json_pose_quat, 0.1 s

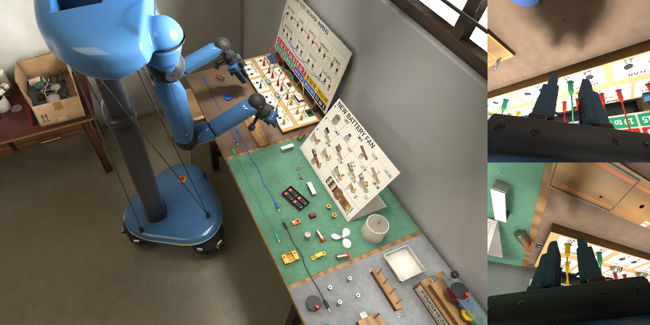R 512 -152 94, 45 17 -88, -55 83 -12, 25. L 511 188 93, 44 -16 -88, 54 83 12, 30. Base. Camera -54 -1194 1339, 23 56 -80, 93 -37 0
{"right": {"position": [0.512, -0.152, 0.094], "rotation": [0.245, -0.291, 0.925, 0.013], "gripper": 0.025}, "left": {"position": [0.511, 0.188, 0.093], "rotation": [0.244, 0.291, 0.925, -0.011], "gripper": 0.030}, "base": [0.000, 0.000, 0.000]}

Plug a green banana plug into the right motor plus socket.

{"right": {"position": [0.507, -0.210, 0.098], "rotation": [0.174, -0.345, 0.922, -0.036]}, "left": {"position": [0.507, 0.184, 0.097], "rotation": [0.174, 0.344, 0.922, 0.036]}}
